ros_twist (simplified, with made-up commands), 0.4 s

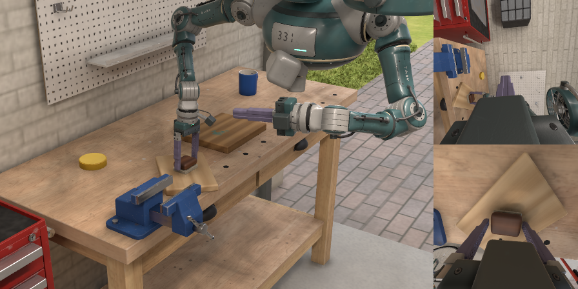R 137 -345 49, 9 0 -100, -100 0 -9, 75. L 371 -8 362, 18 -98 -9, 4 -9 100, 0. Camera 1519 713 891, -75 -51 -41, -56 83 0

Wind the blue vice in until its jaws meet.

right_twist: {linear: {x: 0.000, y: 0.000, z: 0.000}, angular: {x: 0.00, y: 0.00, z: 0.00}}
right_gripper: {position: 0.080}
left_twist: {linear: {x: 0.000, y: 0.000, z: 0.000}, angular: {x: 0.00, y: 0.00, z: 0.00}}
left_gripper: {position: 0.000}
